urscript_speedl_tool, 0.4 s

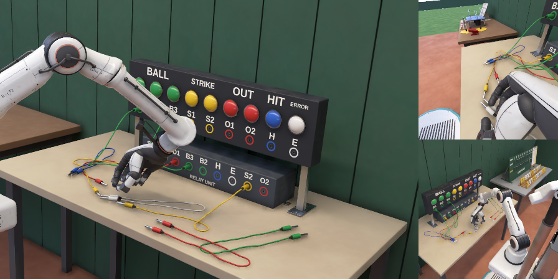R -241 706 1636, -49 80 -34, -39 15 91, 16, tips 25 41 155, 24 93 156, 9 62 105, -14 57 94, -30 55 85. Base. Camera 755, 2 30 95, 100 -7 0

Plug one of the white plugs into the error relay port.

speedl(in_tool([-0.028, 0.057, 0.018, -0.12, -0.19, -0.37]), a=5)
rq_move(225)
set_thumb([0.000, 0.000, 0.000])
set_index([0.000, 0.000, 0.000])
set_middle([0.000, 0.000, 0.000])
set_ring([0.000, 0.000, 0.000])
set_little([0.000, 0.000, 0.000])
set_base([0.000, 0.000, 0.000])
